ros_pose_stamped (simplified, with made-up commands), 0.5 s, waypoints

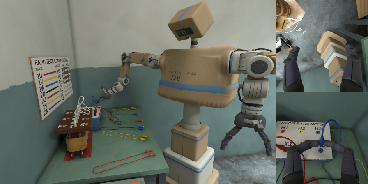R 261 -728 152, 67 -51 -54, -61 -79 0, 7, tips 0 -13 130, 0 11 131. L 251 330 182, 0 0 -100, 47 -88 0, 126, tips 0 75 146, 0 -74 147. Base. Camera 880 400 531, -69 -69 -23, -70 71 -3
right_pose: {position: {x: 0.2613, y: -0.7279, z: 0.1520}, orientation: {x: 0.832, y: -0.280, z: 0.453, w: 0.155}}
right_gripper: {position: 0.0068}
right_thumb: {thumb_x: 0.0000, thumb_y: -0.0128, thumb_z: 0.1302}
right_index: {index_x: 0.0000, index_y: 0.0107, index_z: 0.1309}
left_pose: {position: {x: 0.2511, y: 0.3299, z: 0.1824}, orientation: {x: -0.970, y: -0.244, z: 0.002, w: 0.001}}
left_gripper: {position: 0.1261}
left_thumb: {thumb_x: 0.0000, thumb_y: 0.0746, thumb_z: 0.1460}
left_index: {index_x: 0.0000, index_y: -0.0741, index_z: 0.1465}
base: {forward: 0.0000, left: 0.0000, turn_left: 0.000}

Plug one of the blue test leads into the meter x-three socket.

right_pose: {position: {x: 0.2609, y: -0.7277, z: 0.1512}, orientation: {x: 0.831, y: -0.281, z: 0.455, w: 0.155}}
right_gripper: {position: 0.0000}
right_thumb: {thumb_x: 0.0000, thumb_y: -0.0044, thumb_z: 0.1250}
right_index: {index_x: 0.0000, index_y: -0.0033, index_z: 0.1218}
left_pose: {position: {x: 0.2510, y: 0.3300, z: 0.1824}, orientation: {x: -0.970, y: -0.244, z: 0.002, w: 0.001}}
base: {forward: 0.0001, left: -0.0001, turn_left: 0.000}
